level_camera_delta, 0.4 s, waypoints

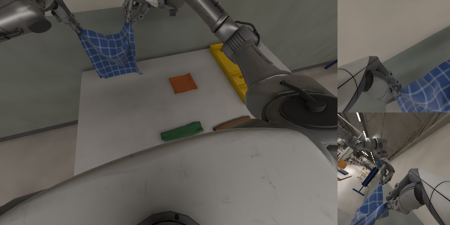R -179 276 596, -70 71 -13, -69 -71 -13, 0, tips 17 41 135, 27 55 136, 8 52 136, -11 47 60. L -387 274 526, 7 98 21, 31 18 -93, 0, tips 17 -42 136, 27 -52 135, 8 -52 136, -11 -47 60. Base. Camera 1461, 0 90 43, 100 0 0

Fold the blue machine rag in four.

R502502500500500500500t503522492i496490496m498490495r500499500 L498502500t503477491i496510497m498509495r500501500 B500500500
